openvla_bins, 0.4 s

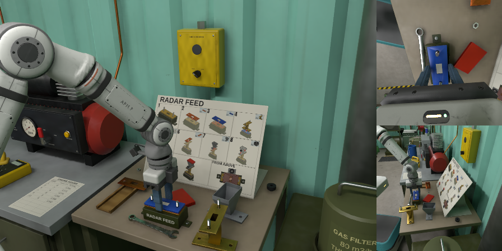R -70 220 935, 6 92 38, 45 -37 82, 46. Camera 612, -5 -93 -38

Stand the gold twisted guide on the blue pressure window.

128 127 127 128 128 128 125
